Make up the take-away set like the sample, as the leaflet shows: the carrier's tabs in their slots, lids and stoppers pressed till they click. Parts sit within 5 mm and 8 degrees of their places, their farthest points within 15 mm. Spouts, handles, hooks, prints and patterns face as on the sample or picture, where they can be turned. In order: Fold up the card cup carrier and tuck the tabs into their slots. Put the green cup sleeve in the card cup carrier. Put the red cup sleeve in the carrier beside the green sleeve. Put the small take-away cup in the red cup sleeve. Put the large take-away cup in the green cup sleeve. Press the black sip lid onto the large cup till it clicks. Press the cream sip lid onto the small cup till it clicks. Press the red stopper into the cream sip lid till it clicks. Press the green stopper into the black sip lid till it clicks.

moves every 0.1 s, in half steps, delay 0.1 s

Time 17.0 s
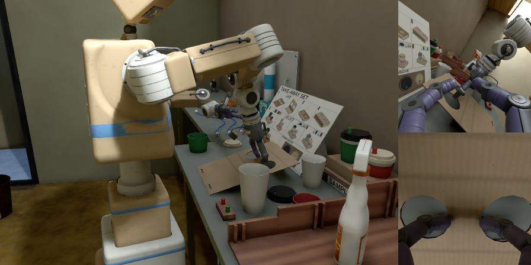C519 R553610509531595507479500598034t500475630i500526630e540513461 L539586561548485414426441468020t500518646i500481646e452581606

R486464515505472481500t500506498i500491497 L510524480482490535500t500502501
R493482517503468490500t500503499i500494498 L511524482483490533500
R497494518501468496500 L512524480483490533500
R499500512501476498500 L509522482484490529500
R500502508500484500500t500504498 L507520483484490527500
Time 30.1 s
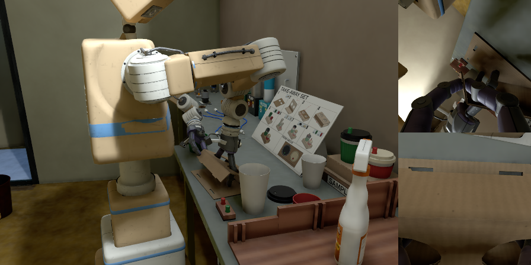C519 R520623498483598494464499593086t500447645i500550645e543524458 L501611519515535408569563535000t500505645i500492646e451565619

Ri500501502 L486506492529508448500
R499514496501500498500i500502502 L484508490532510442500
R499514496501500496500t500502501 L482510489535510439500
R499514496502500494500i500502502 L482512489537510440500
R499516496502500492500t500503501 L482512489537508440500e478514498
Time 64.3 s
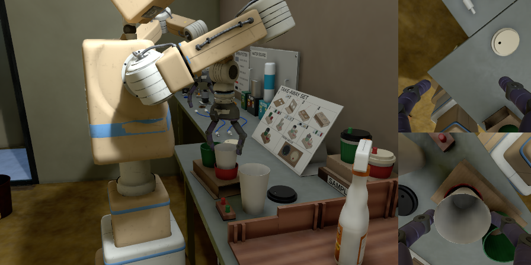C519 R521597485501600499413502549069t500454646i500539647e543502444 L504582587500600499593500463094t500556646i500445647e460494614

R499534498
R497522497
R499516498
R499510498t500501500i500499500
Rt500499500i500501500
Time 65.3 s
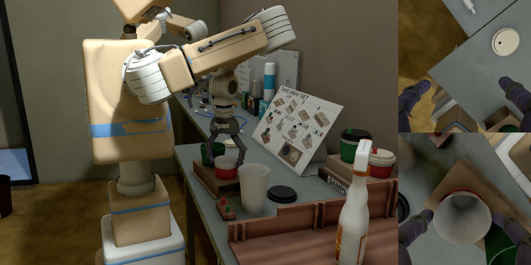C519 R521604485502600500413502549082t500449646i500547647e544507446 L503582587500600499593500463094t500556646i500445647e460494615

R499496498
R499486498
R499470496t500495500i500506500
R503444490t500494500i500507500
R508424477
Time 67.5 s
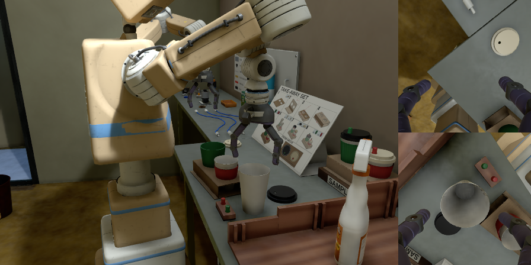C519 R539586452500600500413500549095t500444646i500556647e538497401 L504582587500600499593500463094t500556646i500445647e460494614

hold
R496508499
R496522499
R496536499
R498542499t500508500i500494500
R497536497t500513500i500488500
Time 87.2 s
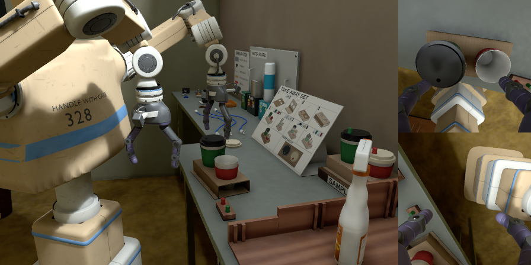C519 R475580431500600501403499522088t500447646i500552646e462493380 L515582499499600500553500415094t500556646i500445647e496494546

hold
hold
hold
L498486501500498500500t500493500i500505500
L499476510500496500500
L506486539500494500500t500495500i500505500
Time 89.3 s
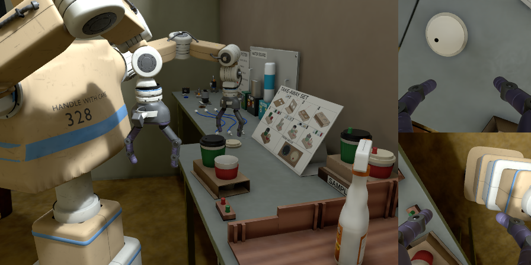C519 R475580430500600501402500522088t500447646i500552646e462493379 L531607573499600499576500435079t500548646i500453647e482521577

L515520560
L509510538502496499500
L504502516
L501498504
hold
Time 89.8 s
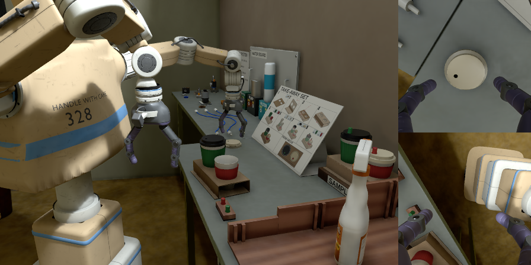C519 R475580430500600501402500522088t500447646i500552646e462493379 L534612585499600500579500439079t500548646i500453647e485524575

hold
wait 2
L497496495
L495494495
hold
hold
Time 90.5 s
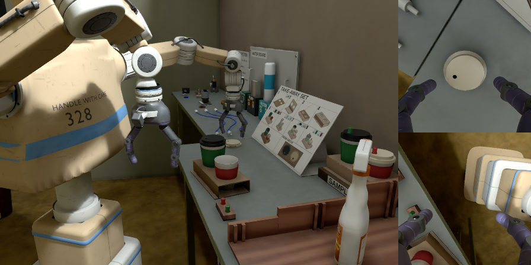C519 R475580430500600501402500522088t500447646i500552646e462493379 L535611585500600500579500439079t500548646i500453647e484524575

hold
L497506497
L497518495
L497530495
L497536497t500495500i500506500e512524495
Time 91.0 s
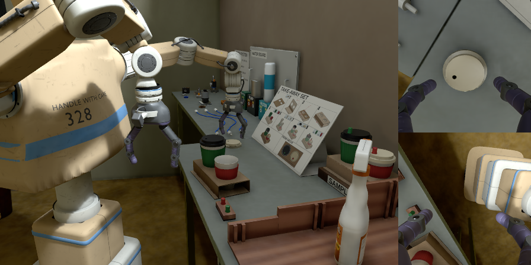C519 R475580430500600501402500522088t500447646i500552646e462493379 L535614584500600500579500439079t500548646i500453647e485525575

L496532499t500488500i500512500e510524494
L496522499i500512500
L497510497t500495500i500505500
hold
Lt500497499i500507499
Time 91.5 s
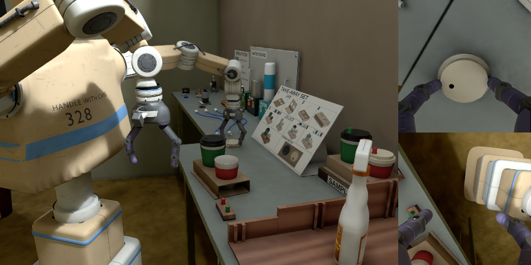C519 R475580430500600501402500522088t500447646i500552646e462493379 L535621584500600500579500439062t500540646i500460647e486529574

hold
hold
Lt500496500i500506500
L496494499
L496484499
L497468497500496500500
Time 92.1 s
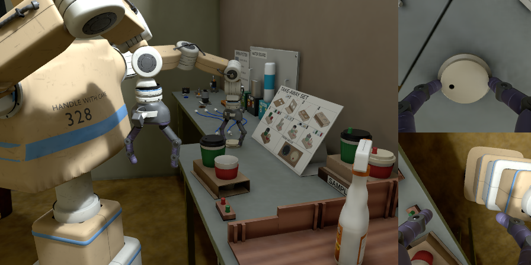C519 R475580430500600501402500522088t500447646i500552646e462493379 L535621584500600500579500439062t500540646i500461647e486528575

L497442487500492500500
L496424470500488500500
L494420445500484500500
L494422422500480500500
L493430409500478500500
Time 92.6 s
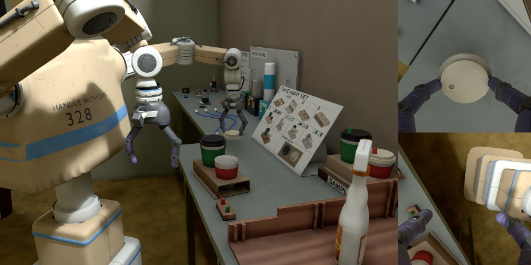C519 R475580430500600501402500522088t500447646i500552646e462493379 L534605576501600500585499447062t500540646i500461647e482523577

L493434403499476502500
L490438398499476502500
L490444398499476502500
L491450396499476502500
L492454392498476501500e527448453
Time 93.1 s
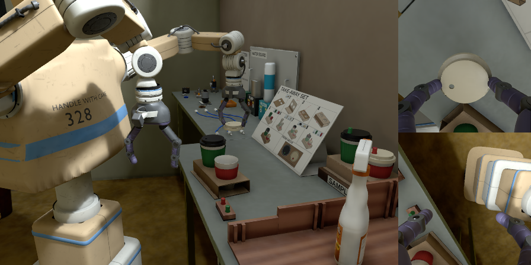C519 R475580430500600501402500522088t500447646i500552646e462493379 L533590552501600501594500465062t500540646i500461647e486511571

L493460388498478501500e529448448
L491466388498478501500e532458442
L491472386498476501500e534462437
L491480386498476501500e533466430
L492486384498476499500e535472424
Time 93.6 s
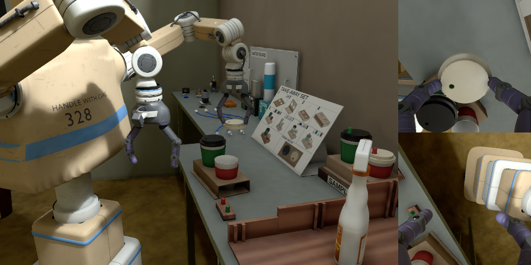C519 R475580430500600501402500522088t500447646i500552646e462493379 L532582524500600501599500486062t500540646i500461647e493499556

L490492383500476500500
L491498386498476499500
L493508388498476501500
L492530407498476501500
L494548430498478499500
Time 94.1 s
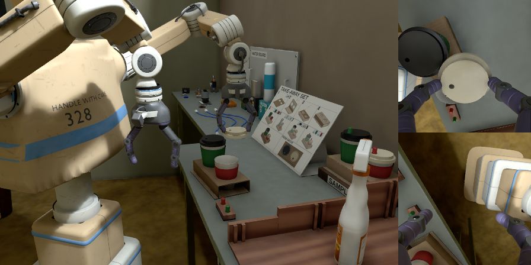C519 R475580430500600501402500522088t500447646i500552646e462493380 L530582498500600501600500504062t500540646i500461647e500497540

L495546464499484498500
L497534487498490499500
L497516497
hold
hold
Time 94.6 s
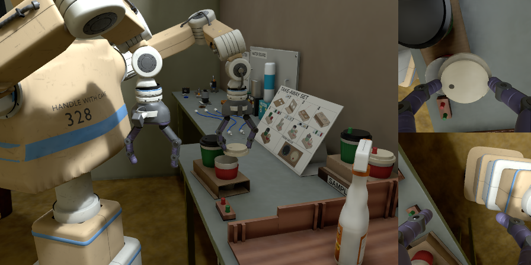C519 R475580431500600501402500522088t500447646i500552646e462493380 L530592488500600500599500517062t500540646i500461647e505503532

hold
hold
hold
L498498501
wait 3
L486498496
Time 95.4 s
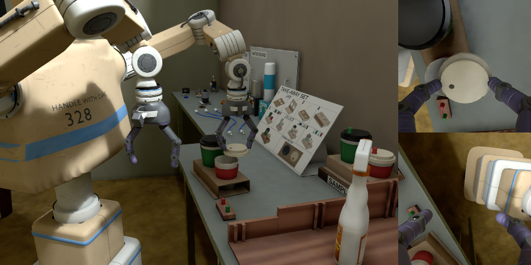C519 R475580430500600501402500522088t500447646i500552646e462493380 L530592488500600500599500517062t500540646i500461647e505503533

L477498492
L463500484498498499500
L454504479
L462514486498498499500
L481520493e504508493
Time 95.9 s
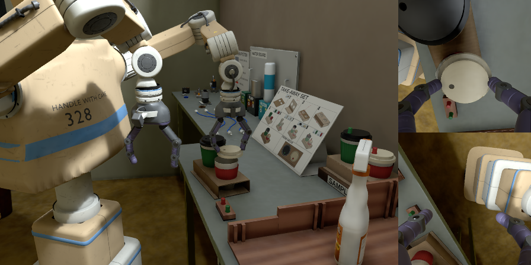C519 R475580430500600501402500522088t500447646i500552646e462493380 L523593485500600499598500518062t500540646i500461647e505504533

L495522497
L497518497
L498514499
L498512499
L498512499
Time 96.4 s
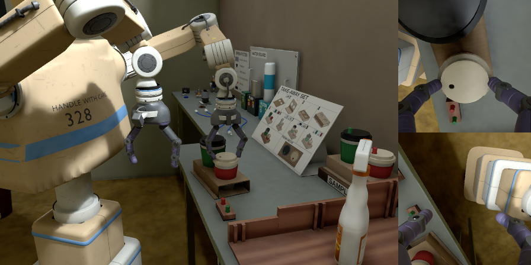C519 R475580430500600501402500522088t500447646i500552646e462493380 L522598485500600498598500518062t500540646i500461646e506506533

L498516501
L498524501
L498530501
hold
hold
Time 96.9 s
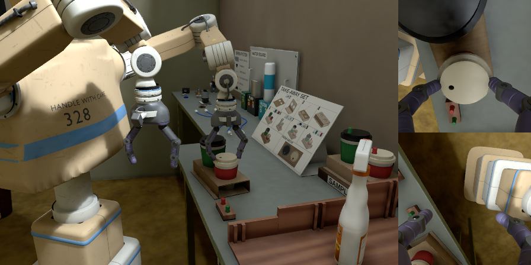C519 R474580430500600501402500522088t500447646i500552646e462493380 L522599485500600498598500518062t500540645i500461644e506507533

L496514501
L496504501
L496502501
hold
hold
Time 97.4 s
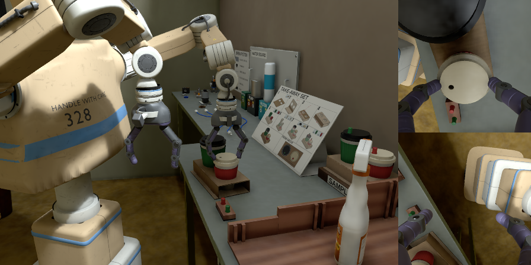C519 R475580430500600501402499522088t500447646i500552646e462493380 L522599485500600498598501518062t500540646i500461646e506506533

hold
R497498487 L496502501
R497498472 L498500501t500497500i500505500
R496496445 L498498501t500499500i500502500
R495496420 L496496501t500501500i500499500
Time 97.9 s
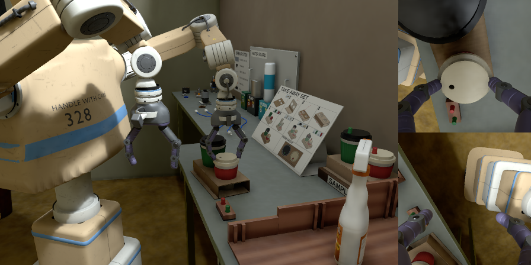C519 R475580427500600501402500522088t500447646i500552646e461493374 L522598485500600498598501518062t500540646i500461646e506506533

R495496401 L496486499t500503500i500497500
R496496391e467498408 L497474497t500498500i500502500
R495496389e453484415 L494458482t500494500i500507500
R495496389498500499500e447486420 L492454461t500494500
R495496389e448498422 L489484433i500504500
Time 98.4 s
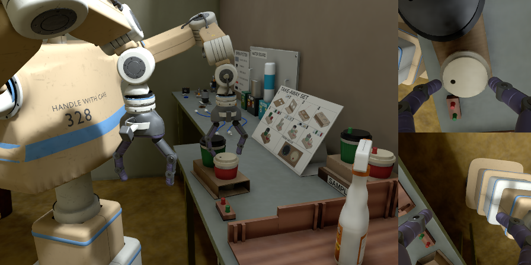C519 R474579401500600501402500522088t500447646i500552646e451491351 L521593483500600498598500518058t500538646i500463646e505502530

R496496385e446508423 L488524414502500501500t500488500i500511500
R498496385e444510431 L487548401t500488500i500511500
R495496389e440500445 L487552403t500488500i500511500
R495496401e447498459 L487550418501500498500t500498499i500504499
R495494412 L489552435t500496499i500506499
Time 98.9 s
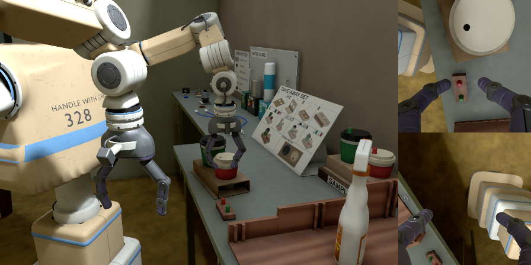C519 R474579372500600501402500522088t500447646i500552646e435492334 L519600460499600500598501518031t500524646i500476646e508509507

R497496435 L492544461t500499500i500501500
R498496460 L496532484t500496500i500504500
R500496485 L498516499t500499501i500500501
L499504504t500498500i500503500
L499498504500500500500t500501501i500499501
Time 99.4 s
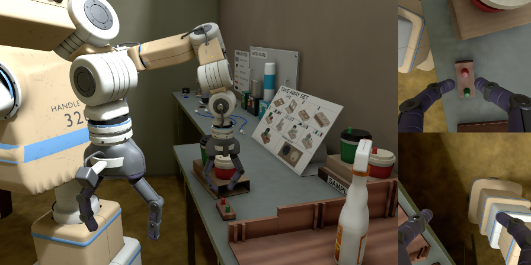C519 R473578359500600501402500522088t500447646i500552646e430493329 L518609453500600500598500518025t500521646i500479646e508514500

R498498501498500499500 Lt500501500
hold
hold
hold
R498496506
R500496508 L498498506
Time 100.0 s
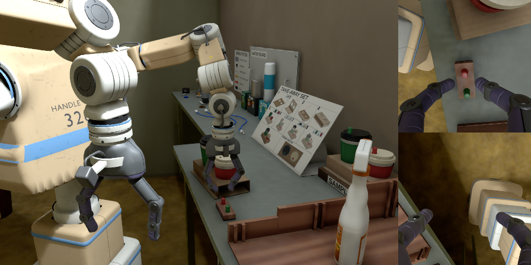C519 R473579359500600500402500522088t500447646i500552646e430493330 L518609453500600500598500518027t500522646i500479647e508514500

hold
hold
hold
L498508499
L499518498
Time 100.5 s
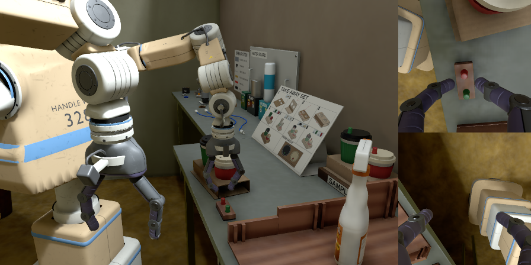C519 R473578360500600500402500522088t500447646i500552646e431493330 L518610453500600500598500518027t500522646i500479647e508515500

L499530498
L498534499t500495500i500505500
L498532501
L499522502t500495500i500505500
Lt500495500i500505500
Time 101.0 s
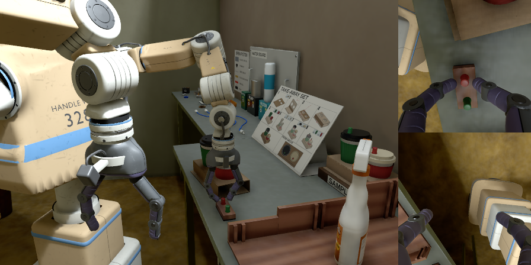C519 R473578360500600500402500522088t500447646i500552646e431493330 L518618452500600500598500518018t500517646i500483647e508520498

Lt500495500i500505500
L497498503t500495500i500505500
Lt500495500i500506500
Lt500496498i500507497
Lt500487494i500520490
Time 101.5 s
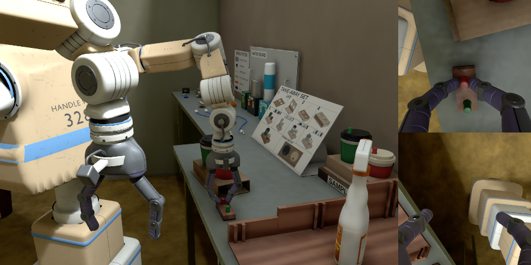C519 R473578360500600500402500522088t500447646i500552646e431493330 L518618453500600500598500518009t500513647i500487648e508521498

L499496502t500479488i500532481
L499484502t500477487i500533479
L497468503t500477487i500533479
L497438510t500478488
L499416520e493440525
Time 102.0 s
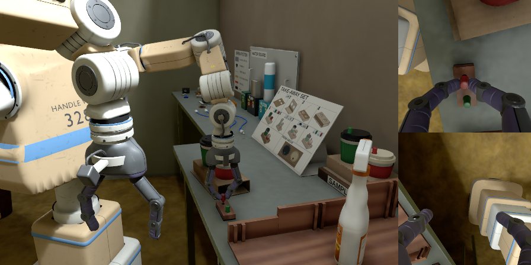C519 R473578360500600500402500522088t500447646i500552646e431493330 L518612453500600500598500518006t500511645i500489646e508517500

L498406545
L496410567
R499496504 L497416588
L498428599
L497442596
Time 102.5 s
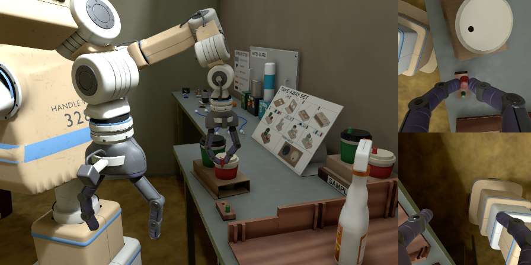C519 R473578360500600500402500522088t500447646i500552646e431493330 L518591470501600500598499518006t500511645i500489646e506501520

L497454588e477466579
L496482561e481474547
L496508530e494492515
L497514510
hold
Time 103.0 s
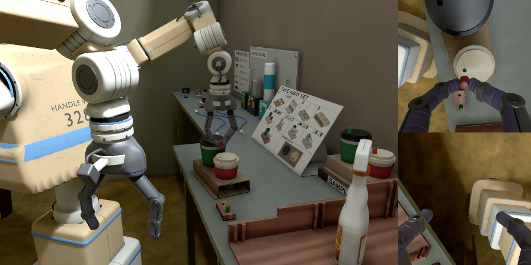C519 R474578360500600500402500522088t500447646i500552646e431493330 L517587483500600500598500518006t500511645i500489646e503497531

hold
L498498501
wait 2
L498498499
hold
L498498499
hold
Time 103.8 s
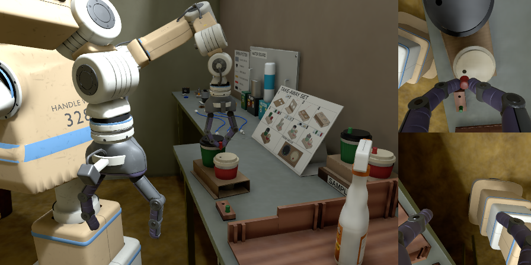C519 R474578360500600500402500522088t500447646i500552646e431493330 L518588483500600500598500518006t500511645i500489646e503497531

hold
L498506501
L498514501498500501500
L497522503
L497524503498500499500
L498522501
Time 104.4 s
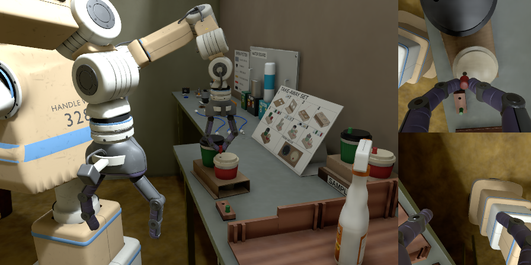C519 R474578360500600500402500522088t500447646i500552646e431493330 L517592483500600499598501518006t500511645i500489646e504500531

L498516501
L498512501
L498510501
hold
hold
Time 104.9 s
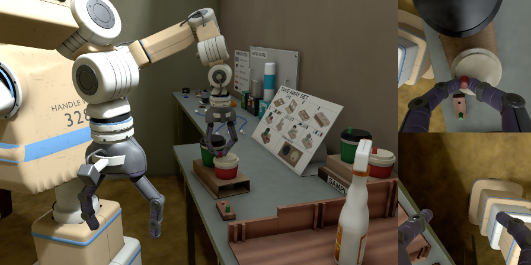C519 R474578360500600500402500522088t500447646i500552646e431493330 L517595483500600499598500518006t500511645i500489646e505502531

hold
L498506501
L498512501
L498516501
L499520504
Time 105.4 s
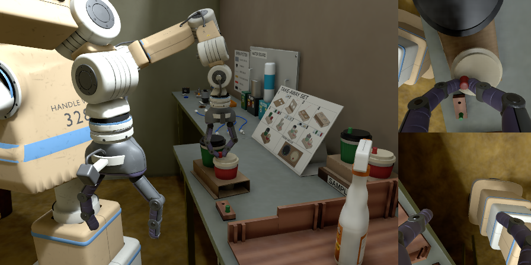C519 R473578360500600500402500522088t500447646i500552646e431493330 L517596482500600499598500518005t500510644i500488645e505503531

L499522504
L498524506
hold
L497520505
L497512505
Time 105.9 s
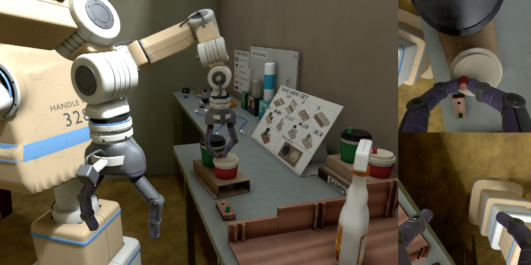C519 R473578360500600500402500522088t500447646i500552646e431493330 L518596482501600499598500518005t500510644i500488645e505503531

L497502505
L497492503
L497488503
L498488501
Lt500483492i500527487
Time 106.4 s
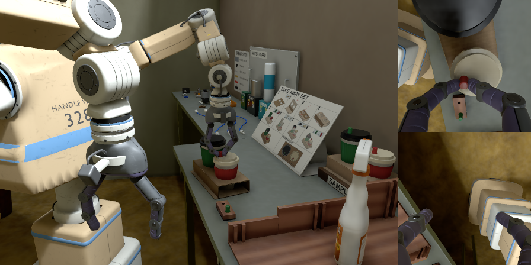C519 R474578360500600500402500522088t500447646i500552646e431493330 L518595483500600499598500518006t500511644i500488645e505502531

Lt500489496i500518493
Lt500490497i500516494
Lt500490496
hold
hold
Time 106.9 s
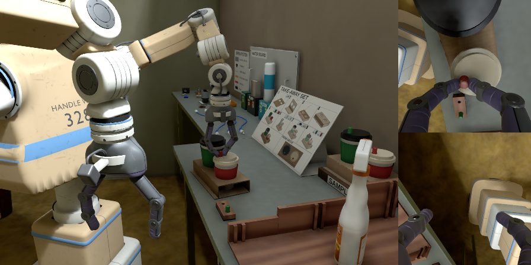C519 R474578360500600500402500522088t500447646i500552646e431493330 L517595483500600499598500518007t500511645i500488646e505502531

L498502501
L498506501t500492497i500513495
Lt500497499i500504499
Lt500501500i500499500
L498498501t500503500i500497500
L497494503t500505500i500495500
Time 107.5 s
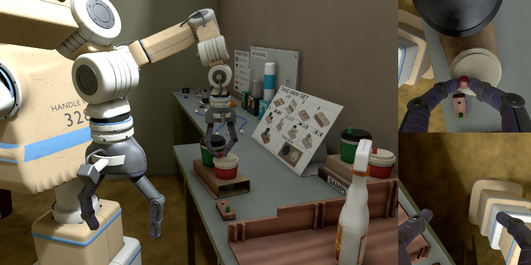C519 R473578360500600500402500522088t500447646i500552646e431493330 L517595483500600499598500518010t500513646i500486647e505502531

L498486501t500510500i500492500
L498474499t500508500
L499460487t500505500i500496500e491474487
L501454473t500501500e491470473
L502484447e503492443
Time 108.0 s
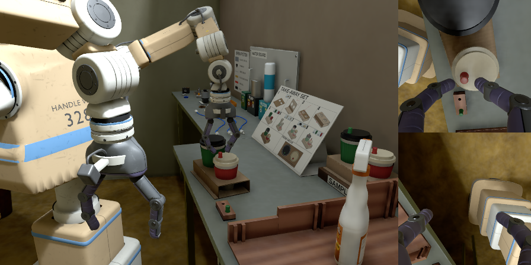C519 R474578360500600500402500522088t500447646i500552646e431493330 L518590481500600499598500518027t500522646i500479647e503498529

L502526424e516520417
L503550412
L505552412
L505554412
L502554414501500498500
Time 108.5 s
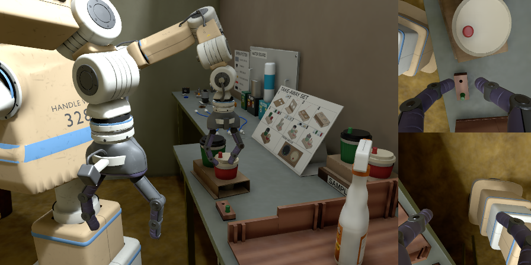C519 R474578360500600500402500522088t500447646i500552646e431493330 L519598461499600500598501518027t500522646i500479647e506505507

L502548422
L503540435
L502530453
L500518471
L499506487
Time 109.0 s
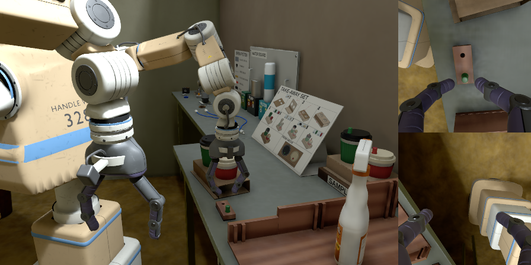C519 R473578360500600500402500522088t500447646i500552646e431493330 L520609444500600501598500518027t500522646i500479647e504514490

hold
hold
L499498504
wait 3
L498498506
hold
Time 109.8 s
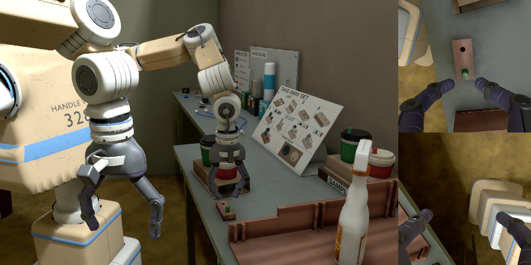C519 R473578360500600500402500522088t500447646i500552646e431493330 L520609443500600500598500518027t500522646i500479647e504515490

hold
hold
L498506501
L498516499
L501528498
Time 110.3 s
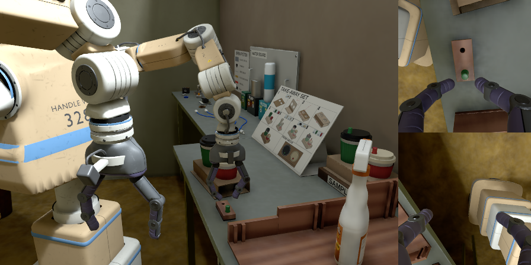C519 R473578360500600500402500522088t500447646i500552646e431493330 L520611443500600500598500518027t500522646i500479647e504516489

L500534500t500496500i500505500
L498532501
L498522501t500496500i500505500
Lt500496500i500505500
Lt500496500i500505500
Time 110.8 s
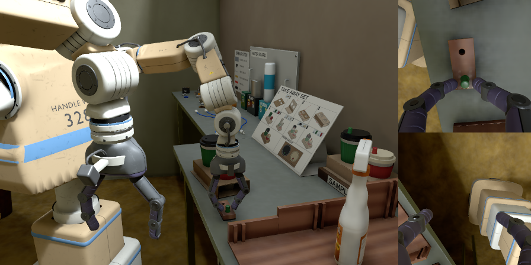C519 R474578360500600500402500522088t500447646i500552646e431493330 L520618442500600500598500518017t500517646i500484647e504521488

Lt500496500i500505500
Lt500496500i500505500
L499498504t500496500i500505500
Lt500496498i500508497
L499496504t500487493i500521489
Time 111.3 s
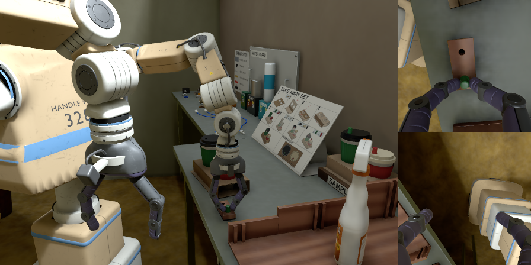C519 R473578360500600500402500522088t500447646i500552646e431493330 L520618442500600500598500518009t500514646i500488647e504521488

L497486503t500479488i500532480
L497468503t500477488i500533479
L497440510
L494418521e498442524
L489414549e501432550
